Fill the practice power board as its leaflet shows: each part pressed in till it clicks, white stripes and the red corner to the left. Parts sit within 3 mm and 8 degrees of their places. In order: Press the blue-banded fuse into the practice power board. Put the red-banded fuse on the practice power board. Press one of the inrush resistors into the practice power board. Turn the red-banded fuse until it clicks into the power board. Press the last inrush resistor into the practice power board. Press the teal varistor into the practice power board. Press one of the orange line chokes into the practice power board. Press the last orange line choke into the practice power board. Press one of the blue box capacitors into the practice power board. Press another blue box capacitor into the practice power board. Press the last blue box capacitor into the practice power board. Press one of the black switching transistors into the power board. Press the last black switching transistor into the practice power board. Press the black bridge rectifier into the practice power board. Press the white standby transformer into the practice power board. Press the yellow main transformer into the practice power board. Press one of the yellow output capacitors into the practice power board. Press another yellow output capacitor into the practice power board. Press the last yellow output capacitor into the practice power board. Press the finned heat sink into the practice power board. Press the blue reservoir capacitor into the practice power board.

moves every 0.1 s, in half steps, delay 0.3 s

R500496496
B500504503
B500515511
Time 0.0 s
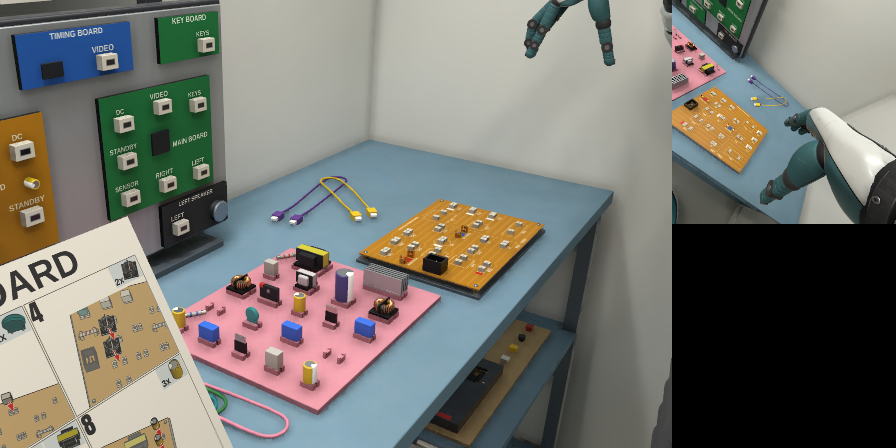C523 R594540528500600500410500544096t515488623i521606624m504606625r487607622l472604602e662548545

B501529521
B501543530
B501554538
B500560543
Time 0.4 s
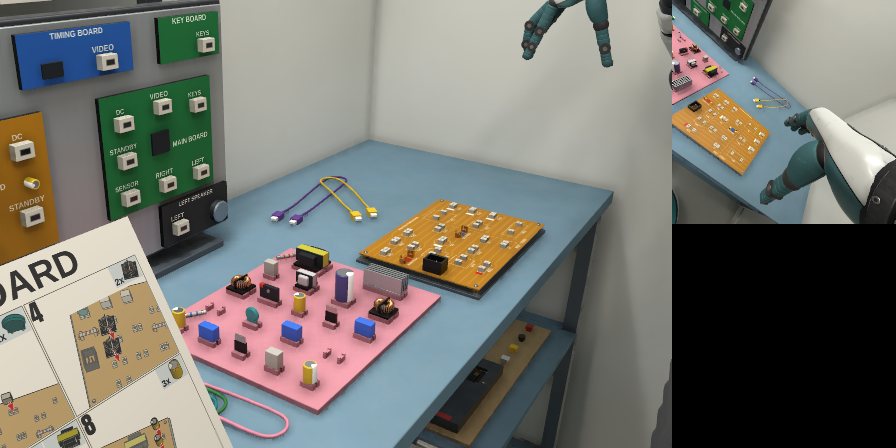C523 R590541522500600499409500542096t515488623i521606624m504606625r487607622l472604602e654549540

B500562545
B500561544
B501555540
B501547534
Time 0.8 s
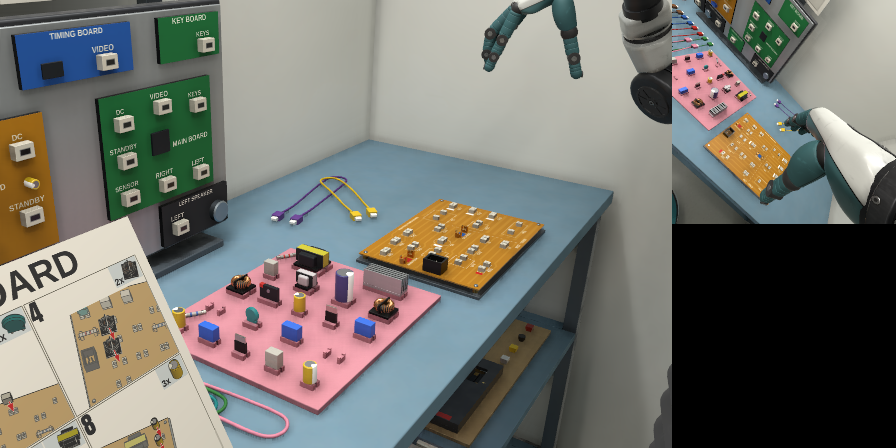C523 R567540490500600500405500530096t515488623i521606624m504606625r487607622l472604602e630549518

B501533524
B500519514
hold
hold
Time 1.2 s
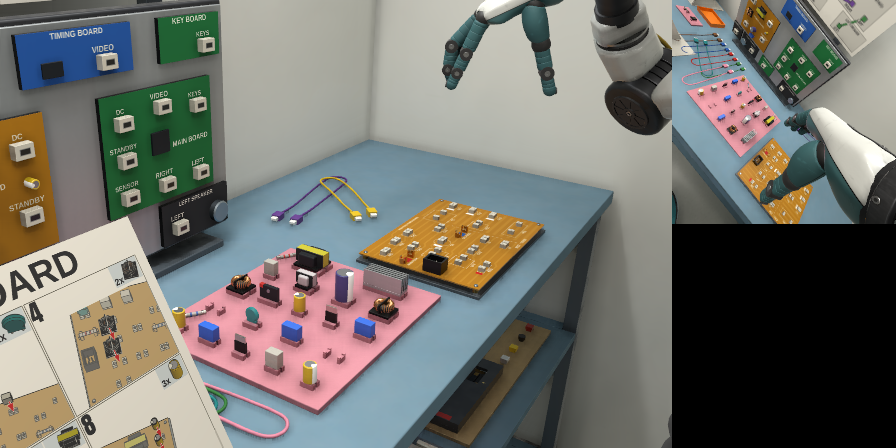C523 R552540464500600500402500521096t515488623i521606624m504606625r487607622l472604602e615548499

hold
hold
hold
hold
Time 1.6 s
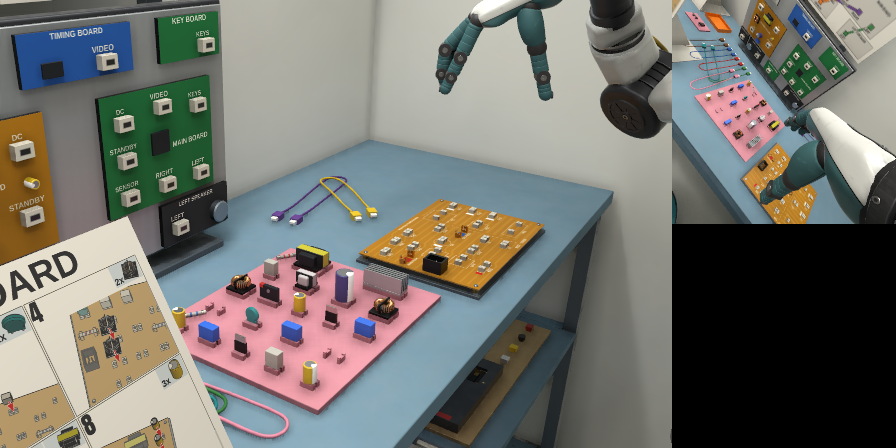C523 R552540464500600500402500520096t515488623i521606624m504606625r487607622l472604602e613548497

hold
hold
hold
hold
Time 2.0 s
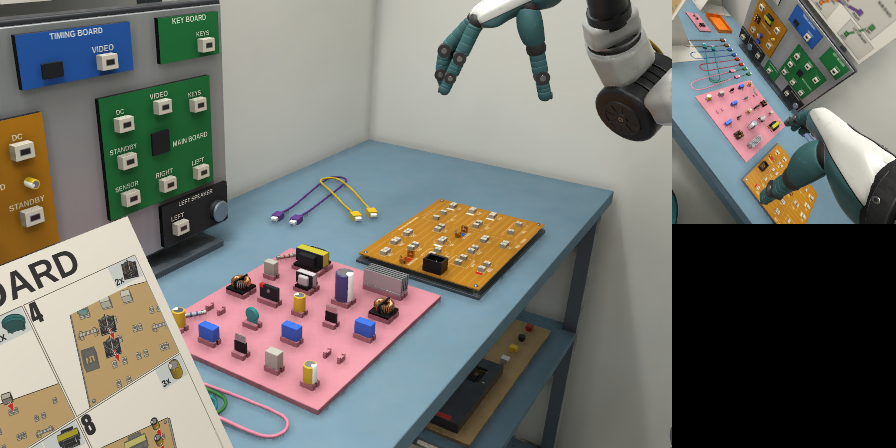C523 R551540462500600500402500520096t515488623i521606624m504606625r487607622l472604602e612549496

hold
hold
R499496492498500500500
R499496490494500503500
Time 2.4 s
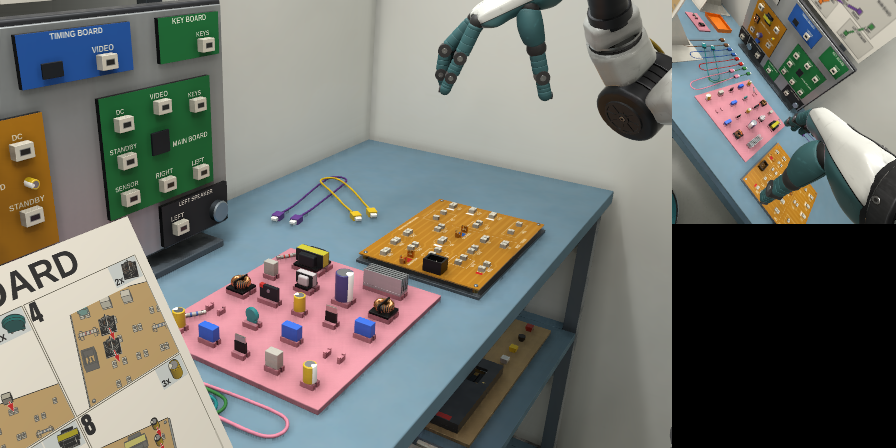C523 R551540463500600500402500520096t515488623i521606624m504606625r487607622l472604602e612549497

R497498488492502503500
R496498484490502503500
R494498479486502504500
R493496477482504504500
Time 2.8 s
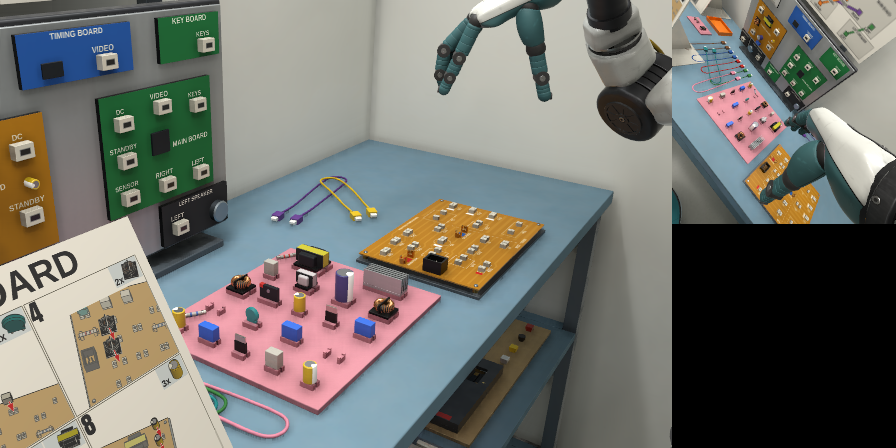C523 R551540462499600497402500521096t515488623i521606624m504606625r487607622l472604602e613549497

R493496473478504504500
R493496471474504505500
R492494467472506505500
R492492463468508504500
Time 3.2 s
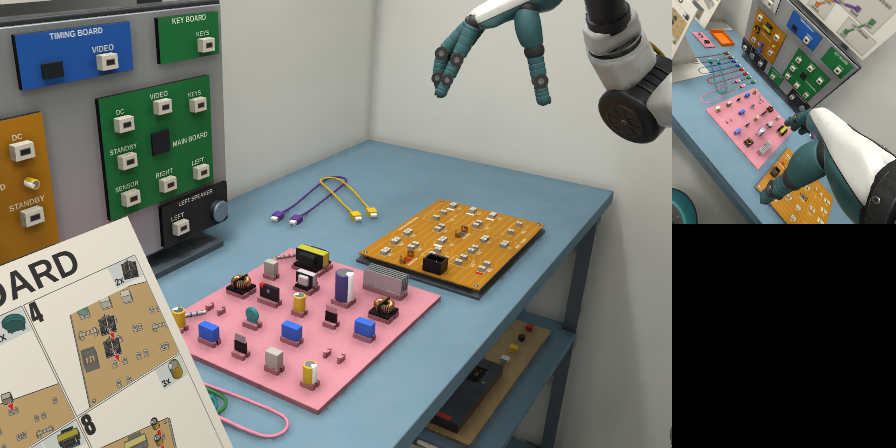C523 R549540456496598483403500523096t515488623i521606624m504606625r487607622l472604602e613550496

R491490459464508504500
R491488457460508502500
R491484457456510501500
R493480456452510499500
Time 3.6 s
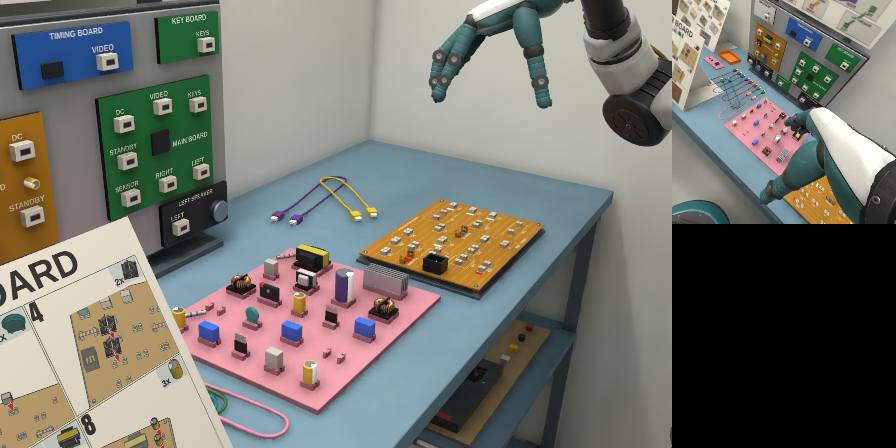C523 R547539450492593464404502527096t515488623i521606624m504606625r487607622l472604602e615551496

R493476454447512498500
R493470456443514494500
R493466458439514491500
R492460463436516489500
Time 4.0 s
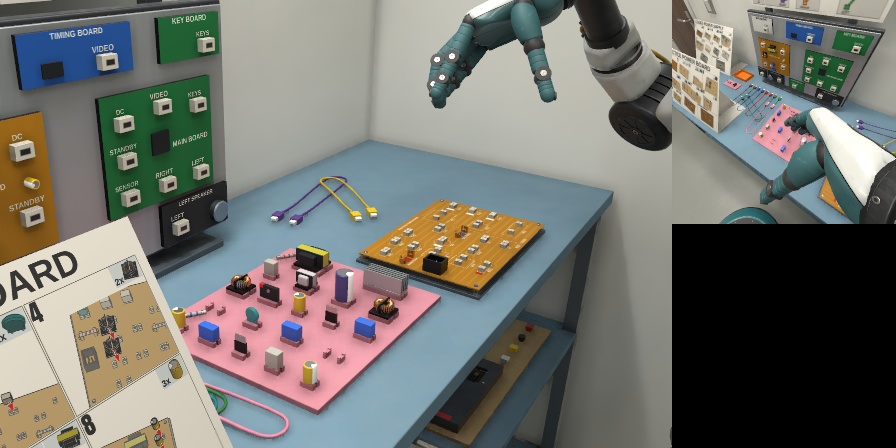C523 R546536440489576436406513532096t515488623i521606624m504606625r487607622l472604602e618552497

R492456467432516485500
R491452473428516482500
R490446481423518478500
R487444489421518477500
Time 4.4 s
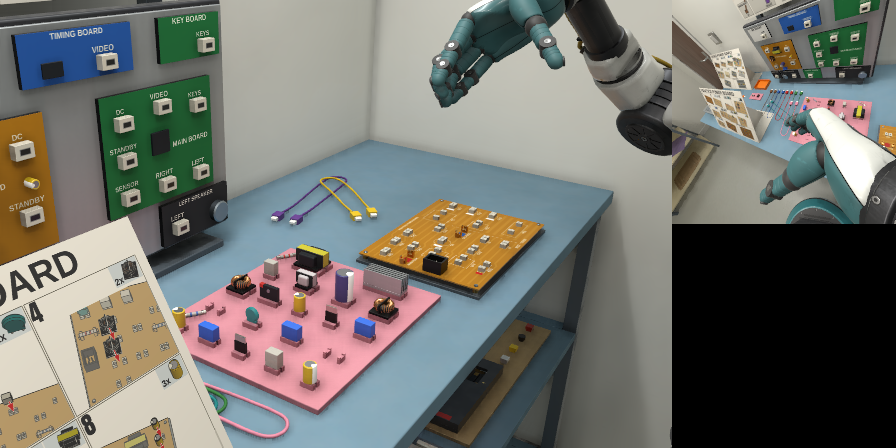C523 R544527432485542411412534531096t515488623i521606624m504606625r487607622l472604602e621554496

R484442500416518471500
R481442512414518467500
R478444523411518463500
R476448535407516460500
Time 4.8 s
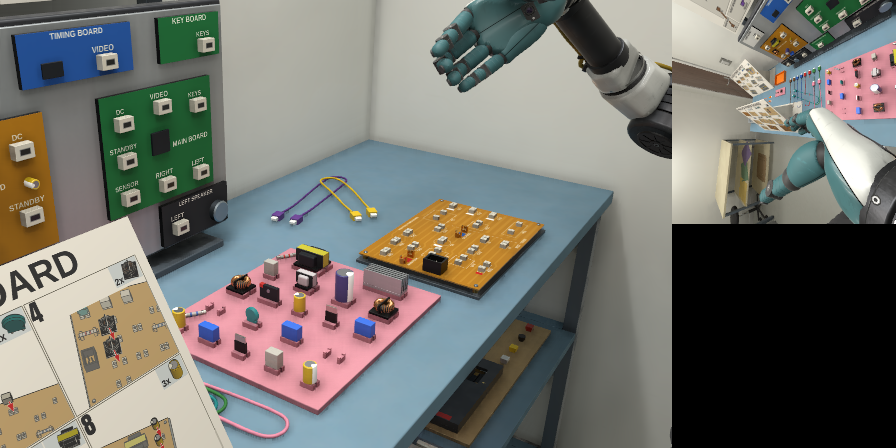C523 R541515430476492403423562514096t515488623i521606624m504606625r487607622l472604602e625556496

R475454543405514458500
R473460551400510455500
R476468555396506449500
R480480557391502446500
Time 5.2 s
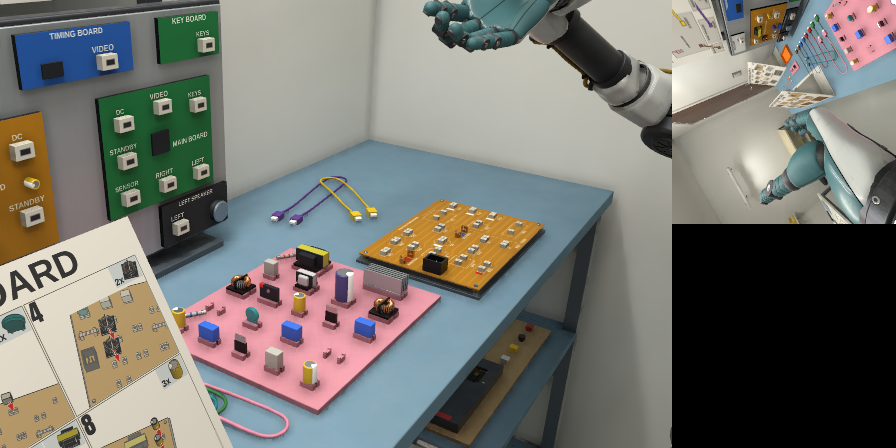C523 R535503438457445428443578475096t515488623i521606624m504606625r487607622l472604602e630557497

R483494550393498443500
R485510544395496441500
R484524536397494441500
R481540530401494439500
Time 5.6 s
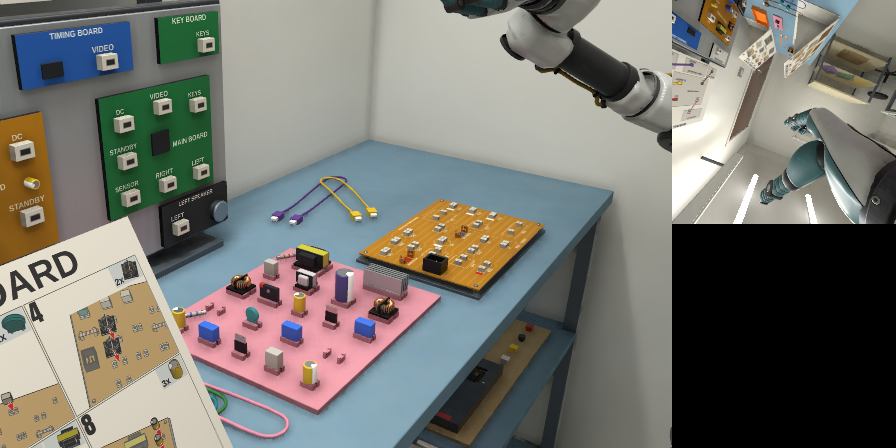C523 R530498454427433484472550418096t515488623i521606624m504606625r487607622l472604602e637556497

R479554526400496437500
R478572523402498432500
R482588516402500430500
R487602509404502428500
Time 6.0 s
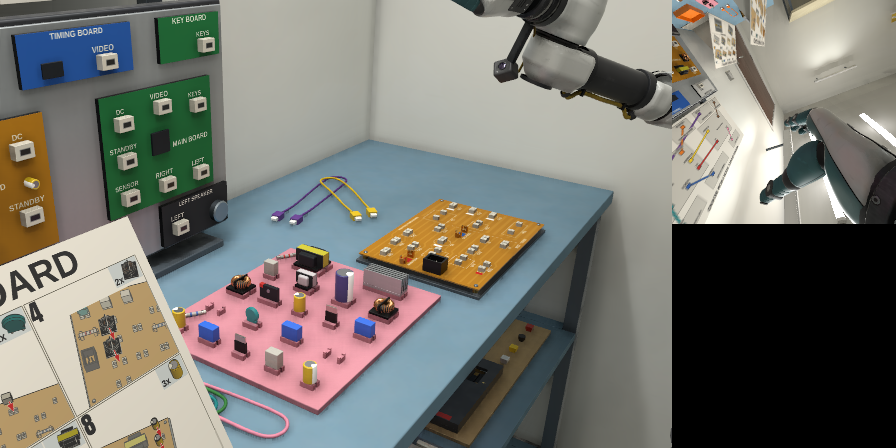C523 R526507461407466514485500401096t515488623i521606624m504606625r487607622l472604602e643553498

R496614500405506424500
R505626491409510422500
R518634482412516417500
R533636470418518414500
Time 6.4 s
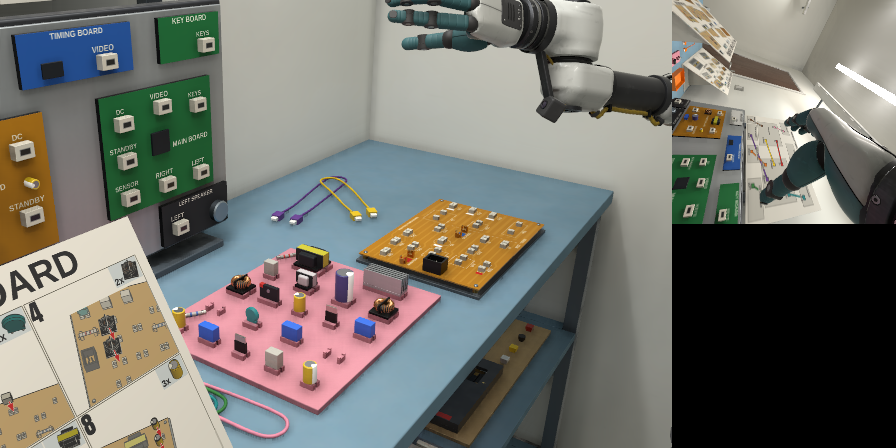C523 R524531465406528517469447421096t515488623i521606624m504606625r487607622l472604602e648549499

R548640460420522412500
R563636455426526412500e513480505
R579634451431530407500e512482503
R588616456442532412500e510488501
